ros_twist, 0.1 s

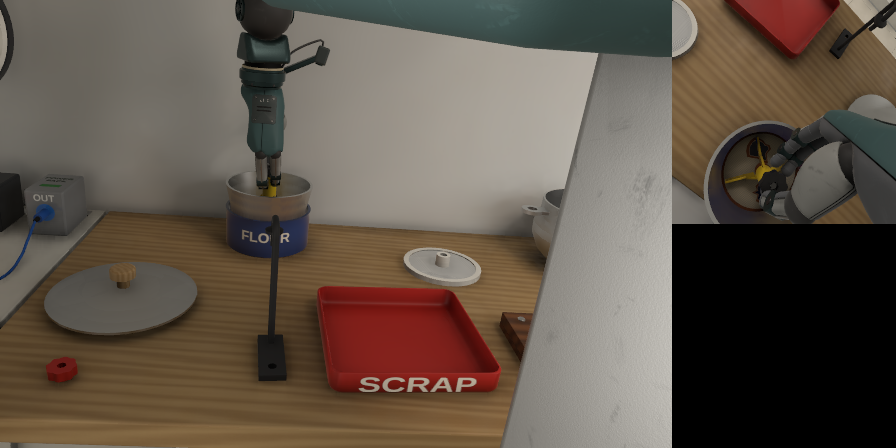R 622 47 131, 57 -20 -80, -75 26 -60, 27, tips 15 27 124, 24 68 126, 7 68 125. Camera -205 274 384, 86 -36 -37, -36 -93 9

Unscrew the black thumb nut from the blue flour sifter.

twist: {linear: {x: 0.006, y: 0.018, z: -0.001}, angular: {x: 0.00, y: 0.00, z: -2.17}}
gripper: {position: 0.039}
thumb: {thumb_x: -0.006, thumb_y: 0.033, thumb_z: 0.010}
index: {index_x: -0.005, index_y: -0.019, index_z: 0.008}
middle: {middle_x: 0.000, middle_y: -0.011, middle_z: 0.007}
